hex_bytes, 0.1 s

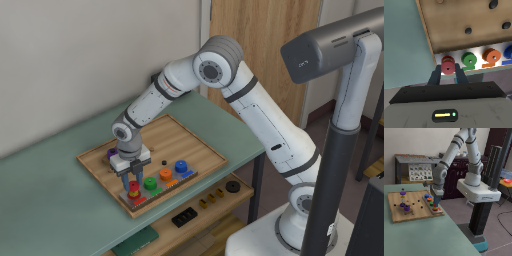R -174 1083 1077, 0 100 0, 83 0 56, 33. Base. Camera 1161, 0 63 78, 100 0 0

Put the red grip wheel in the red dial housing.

800800814800800800BE0800800800
